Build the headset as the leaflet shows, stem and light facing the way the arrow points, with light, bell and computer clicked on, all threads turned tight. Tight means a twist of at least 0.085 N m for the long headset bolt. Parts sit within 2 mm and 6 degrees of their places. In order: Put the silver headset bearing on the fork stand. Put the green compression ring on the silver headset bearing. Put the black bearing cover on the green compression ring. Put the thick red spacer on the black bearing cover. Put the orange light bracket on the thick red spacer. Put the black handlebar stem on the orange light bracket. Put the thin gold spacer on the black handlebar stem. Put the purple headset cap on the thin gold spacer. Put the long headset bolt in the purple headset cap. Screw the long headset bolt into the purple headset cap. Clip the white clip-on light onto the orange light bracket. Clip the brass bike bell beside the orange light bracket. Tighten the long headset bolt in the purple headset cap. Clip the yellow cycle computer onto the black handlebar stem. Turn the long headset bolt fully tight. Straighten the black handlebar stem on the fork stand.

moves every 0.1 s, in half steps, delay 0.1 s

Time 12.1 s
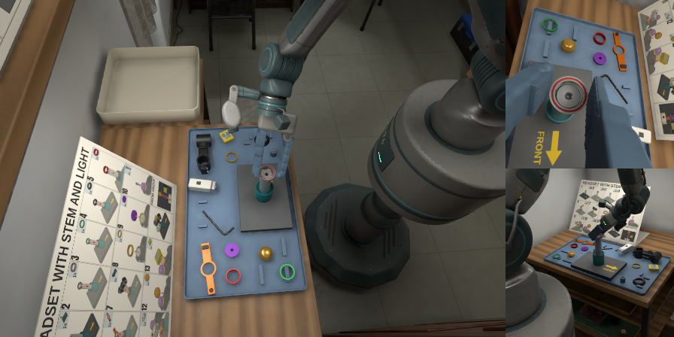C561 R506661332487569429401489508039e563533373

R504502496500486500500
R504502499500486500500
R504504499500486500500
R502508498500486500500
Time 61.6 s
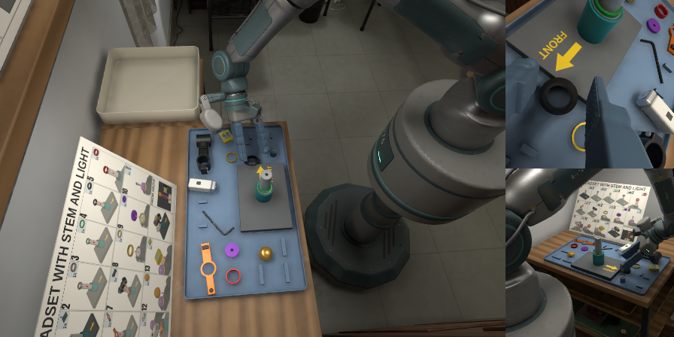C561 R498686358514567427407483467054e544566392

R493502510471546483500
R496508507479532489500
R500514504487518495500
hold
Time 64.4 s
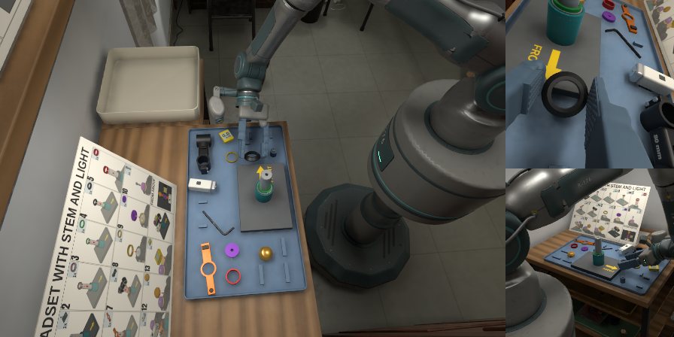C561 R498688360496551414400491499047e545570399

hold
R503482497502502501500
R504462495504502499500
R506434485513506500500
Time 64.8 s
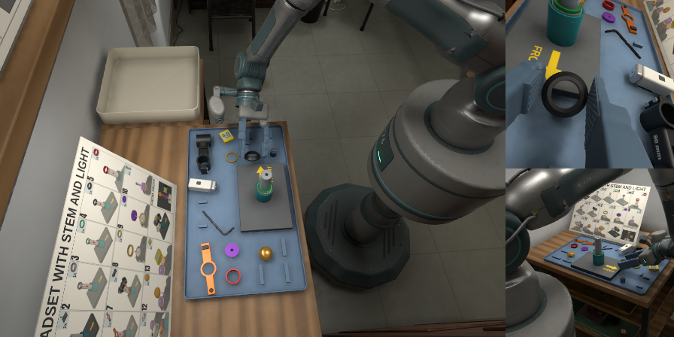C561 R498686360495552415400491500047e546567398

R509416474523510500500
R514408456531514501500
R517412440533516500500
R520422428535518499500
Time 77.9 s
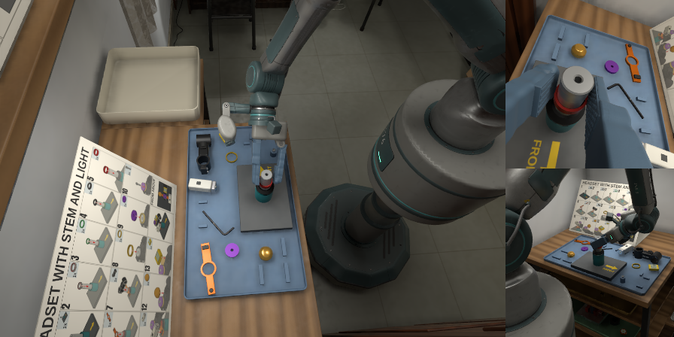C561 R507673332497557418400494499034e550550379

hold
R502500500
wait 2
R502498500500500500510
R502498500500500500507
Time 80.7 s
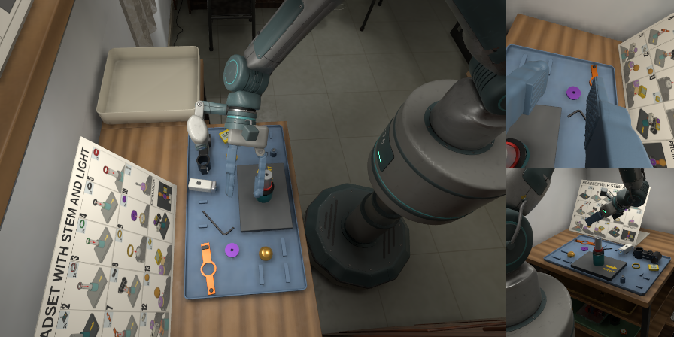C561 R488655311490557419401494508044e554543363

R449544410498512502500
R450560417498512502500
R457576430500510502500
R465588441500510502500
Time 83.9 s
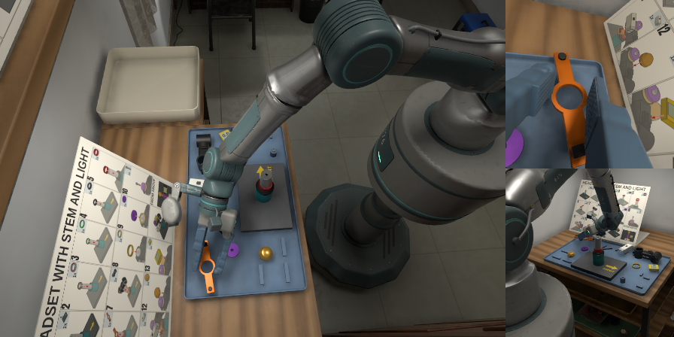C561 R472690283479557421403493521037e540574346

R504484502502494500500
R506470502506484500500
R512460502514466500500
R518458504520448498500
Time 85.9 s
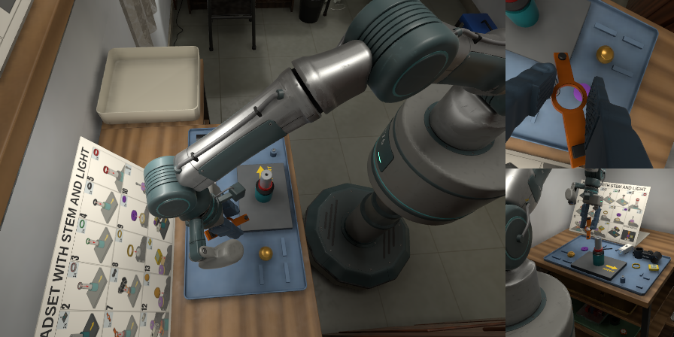C561 R496668302538592506530494405037e549562330

R527484537503432499500
R526484538504432497500
R525484539505432496500
R522482538505432497500
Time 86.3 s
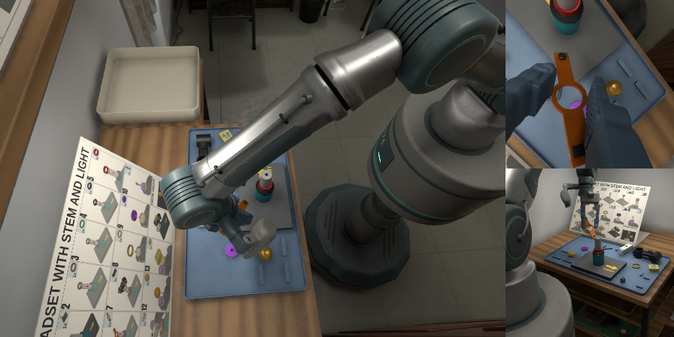C561 R501665311530591528577494436037e554555328

R520484541510432496500
R520484540512432497500
R518484540514434497500
R516484539516434496500
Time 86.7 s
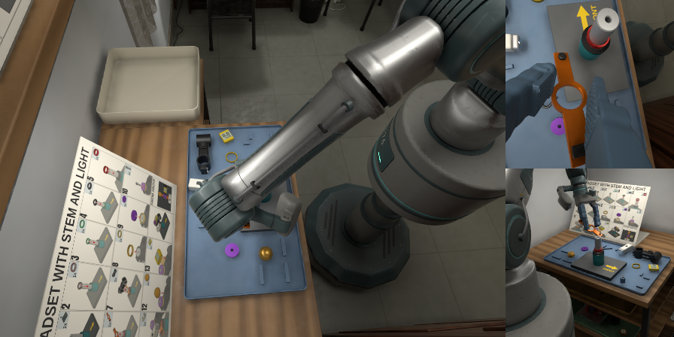C561 R504662318516588544597495474037e561547326

R515484540518434498500
R514484539520436502500
R513484538520436504500
R513484540522436505500
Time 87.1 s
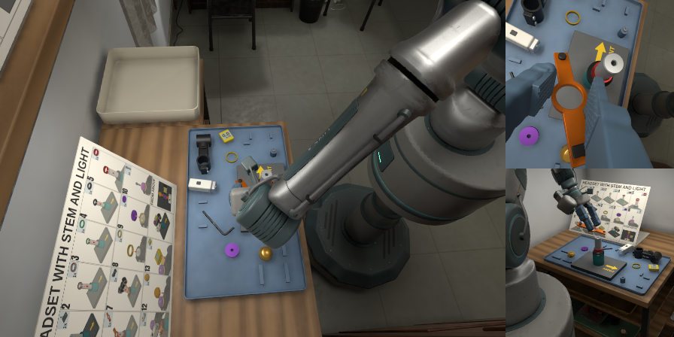C561 R506660326491581558598496522037e570539325

R510484540523436508500
R510484539521438513500
R513484539521438516500
R514482539520436517500
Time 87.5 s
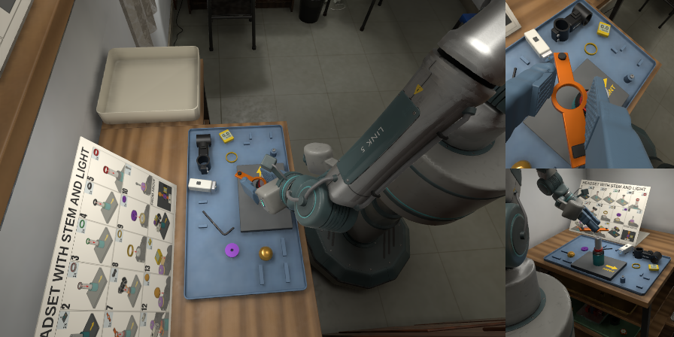C561 R508657334457570558578496563037e579530326

R514484539519438517500
R514490535514444517500
R510506522509462513500
R505516509504482507500
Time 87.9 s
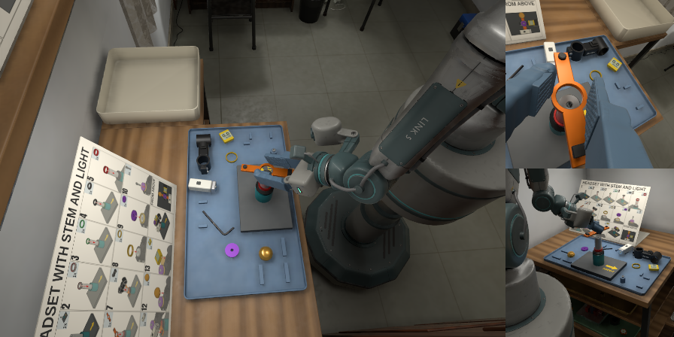C561 R511656341431558542549495587037e581527330

R501514502
hold
hold
hold
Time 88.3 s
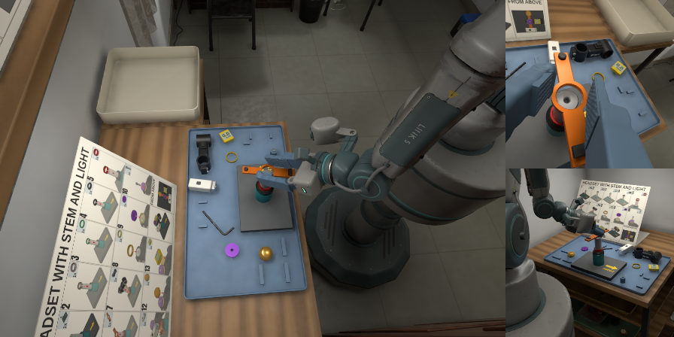C561 R511658341429557541547495588037e579529329

R500498500500492500500
R497500499502484499500
R496500501502480499500
R498500501502482499500
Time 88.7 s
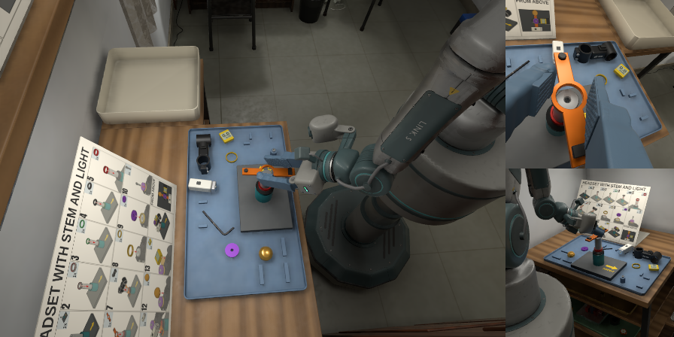C561 R510658340425557534537494593037e579528330

R500500500500488500500
hold
hold
hold
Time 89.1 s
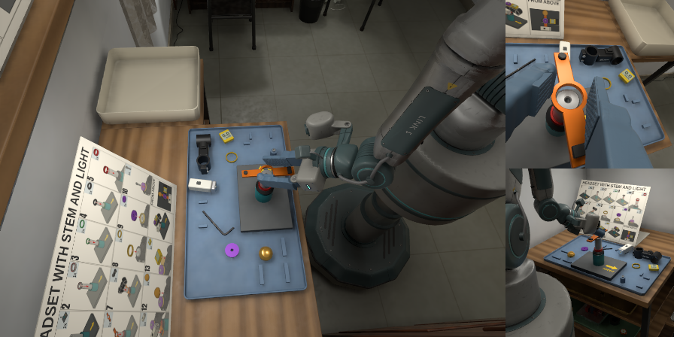C561 R510659340424558531534494594037e578528331

R504500501500508500500
R506502501498516500500
R506504501498514500500
R504504501498508501500
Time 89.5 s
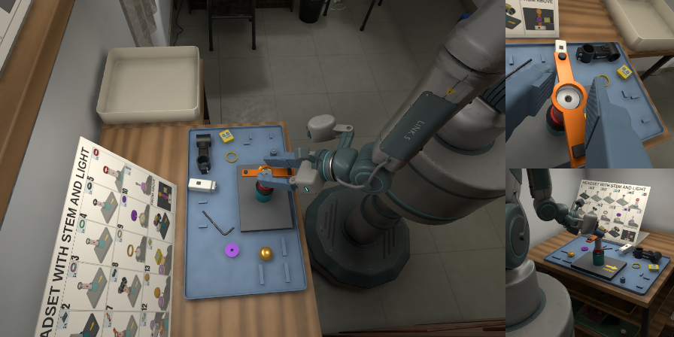C561 R511660340427558536541495591037e578529329

R501504504500498500500
R499504503500490500500
R501502502500486500500
R500502500500486500500
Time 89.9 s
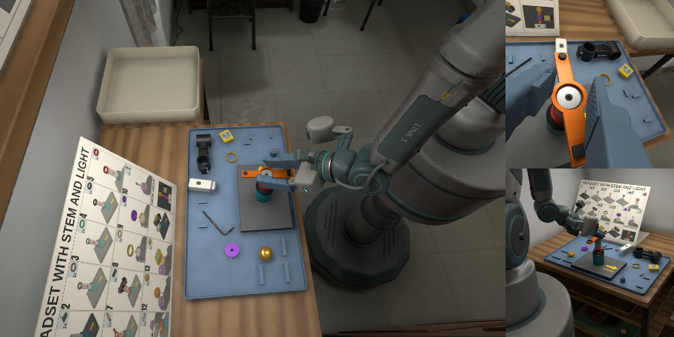C561 R510661340425558532535495594037e577530330

hold
R502498501
hold
hold
R502510502
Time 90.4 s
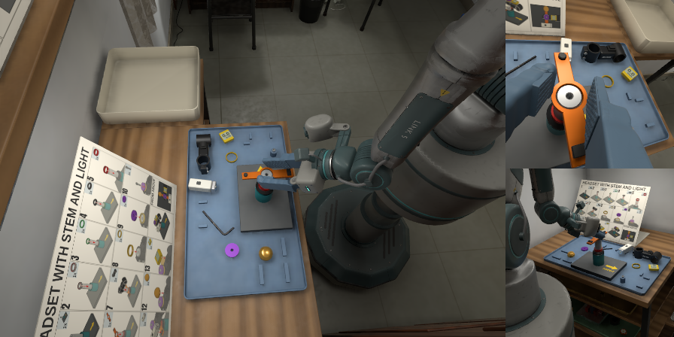C561 R510661340424558530533494594037e576530331

R502526502
R502540502
R502544502
R502536502
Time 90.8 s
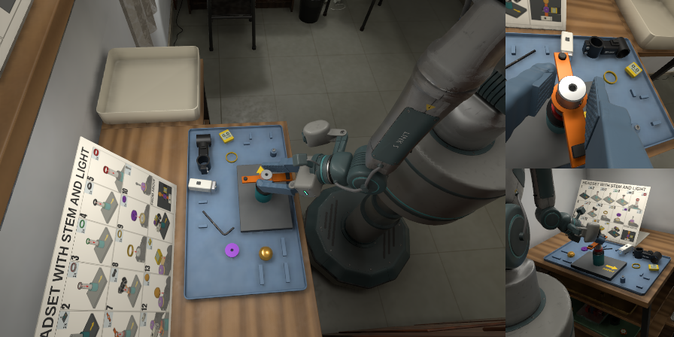C561 R510669340424558530533494594037e570537327

R502524502
hold
R502500502
hold
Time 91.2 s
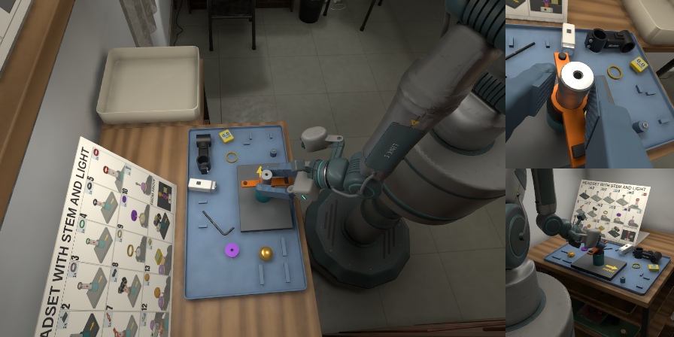C561 R510673340424558530533494594037e568540326

R502498502
R502498502500500500510
R502498502500500500507
hold
hold
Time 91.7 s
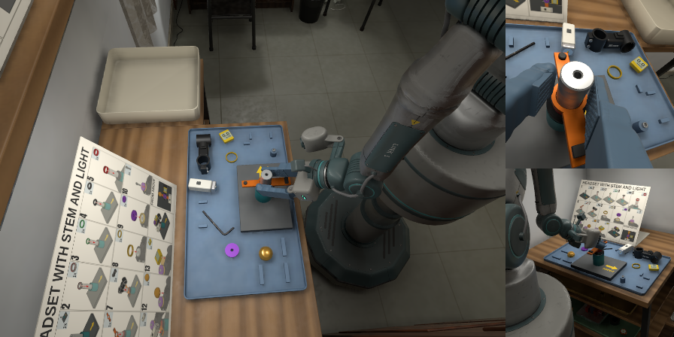C561 R510673340424558530533494594043e568540325

hold
R503496503
hold
R503496503
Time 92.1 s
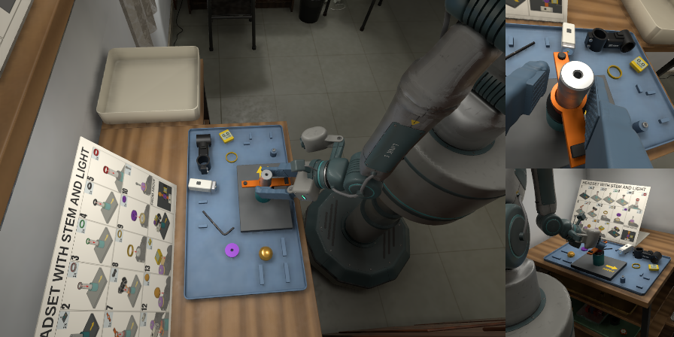C561 R510672340424558530533494594044e568540326

hold
hold
R502482502
R502462502
R502438502
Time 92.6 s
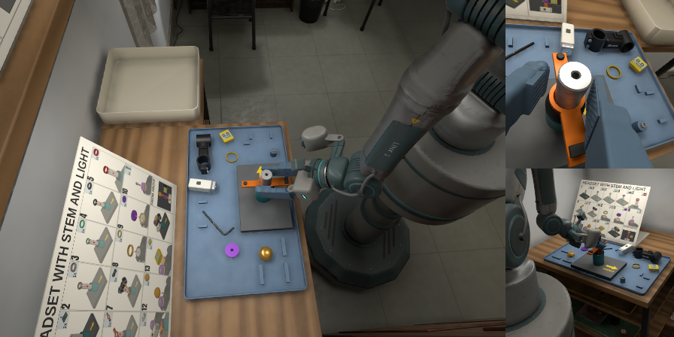C561 R510670340424558530533494594044e570537327

R497428507498504498500
R466452524495522495500
R436490542491542490500
R419518549489556485500
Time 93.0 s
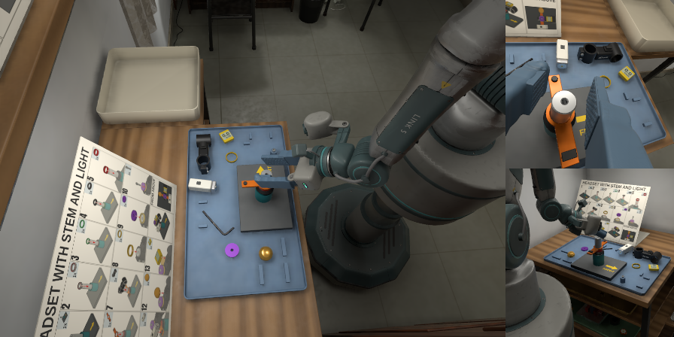C561 R506660344429560536543496590044e575530334

R423528548486562484500
R434532545483564487500
R440534540481566489500
R438538538479566490500
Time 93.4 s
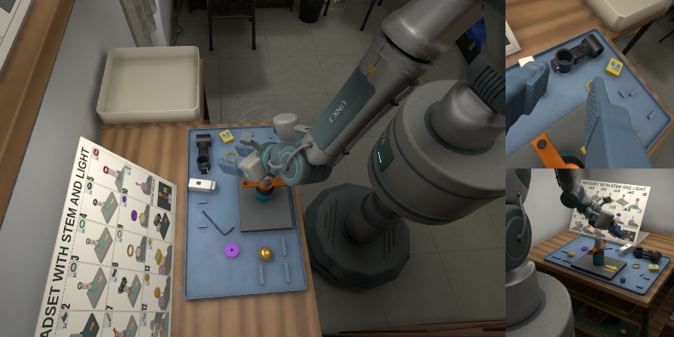C561 R489666353458572555578497563044e562540337

R438548534478564493500
R440560533480560496500
R448568527481552499500
R467558516487534501500
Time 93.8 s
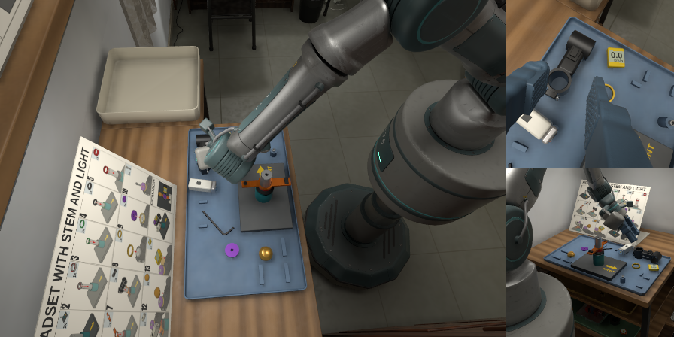C561 R476678361488582557598499522044e547559342

R486540508494516501500
R500518502
hold
R502498500500500502500
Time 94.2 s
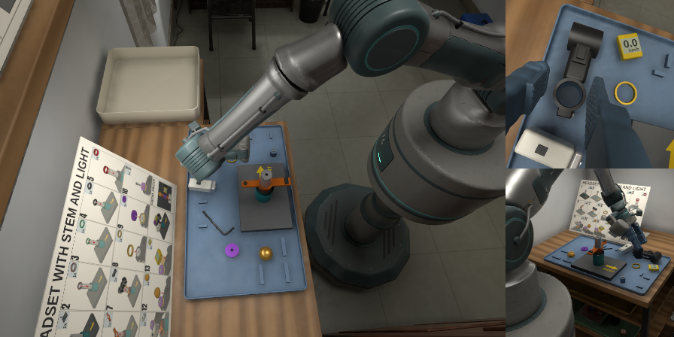C561 R473686362495584554599499510044e544565343

hold
hold
R502506504
R501514508
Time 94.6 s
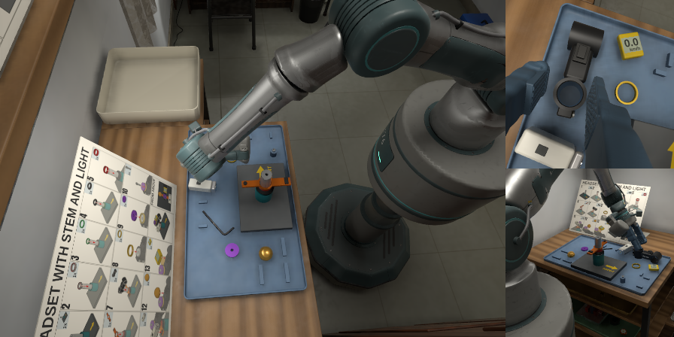C561 R473686362495584554600500510044e544565343

R501526508500498502500
R501532506
R502528504
R500518502
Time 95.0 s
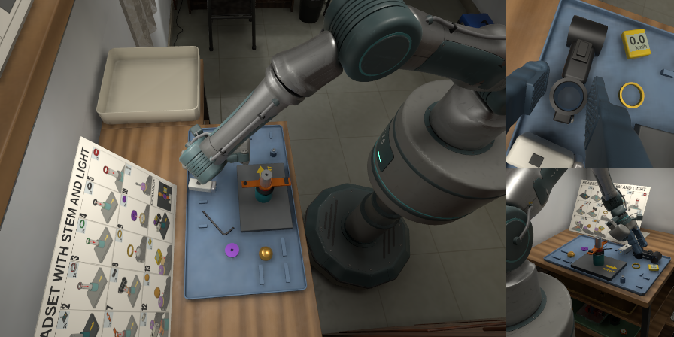C561 R473693363494584554599501511044e542569343

hold
R502500500
R502498500500500500460
R502498502500500500460
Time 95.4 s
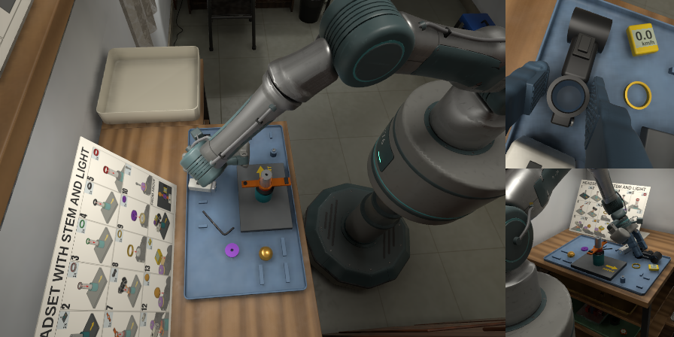C561 R472694363494584554599501511044e541570343

R504498502500500500460
R504498502500500500490
R504496502500500500490
R504486502500500500490
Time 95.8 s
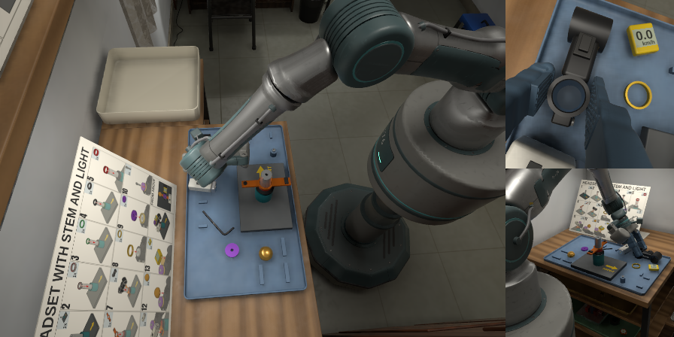C561 R472694363494584554599501511038e541570343

R502474502
R502466500
R502466500
R502476500
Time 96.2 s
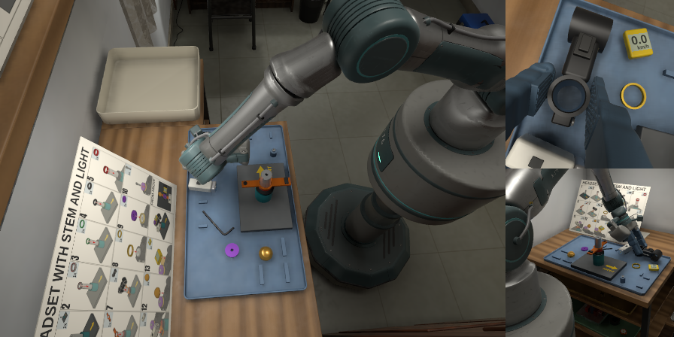C561 R472690363494584554599500511038e543566344

hold
hold
hold
R506480501
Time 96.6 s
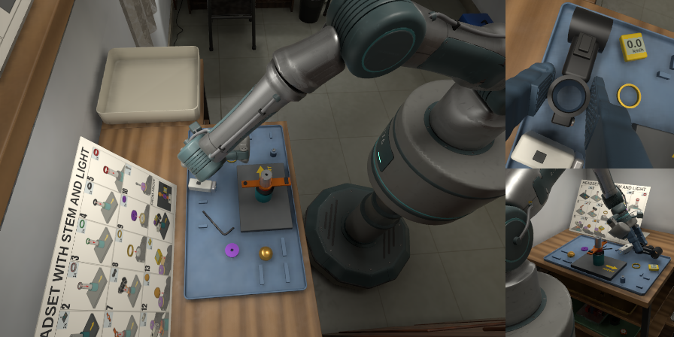C561 R472688363494584554599500511038e543566344

R510460497
R527434486500504502500
R548418476500506500500
R569414467500506500500
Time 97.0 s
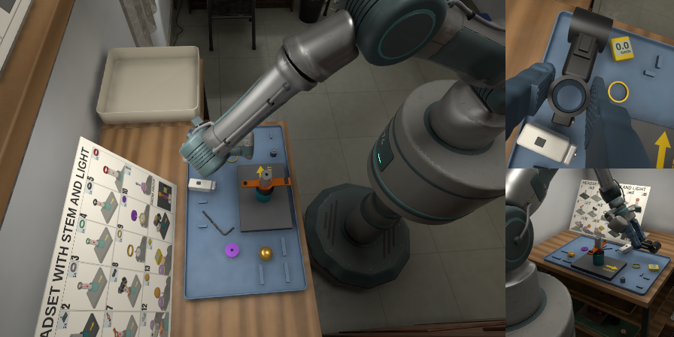C561 R477676360494584554600501509038e549555343

R581424459500506500500
R588434454502508500500
R592440453502508500500
R595446452500508500500
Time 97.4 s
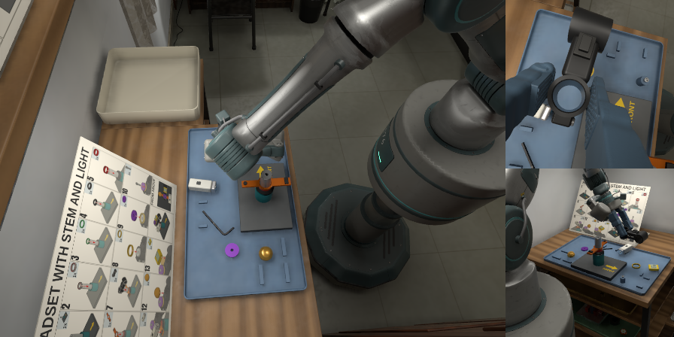C561 R494662351495583555600502505038e562540339

R596452450500508498500
R595460451500508498500
R587472454
R559494470500504500500
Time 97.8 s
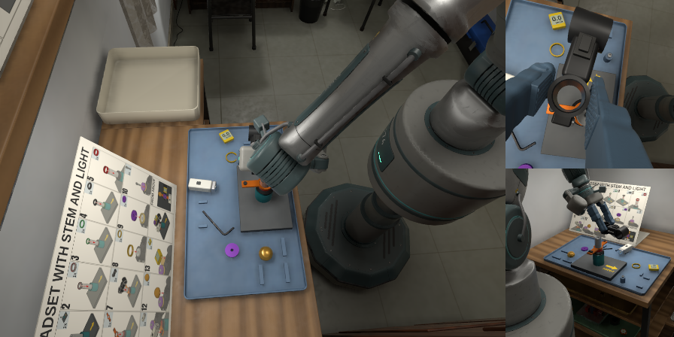C561 R513654340498583555600503500038e574530335

R527514487
R508516498500502498500
hold
hold
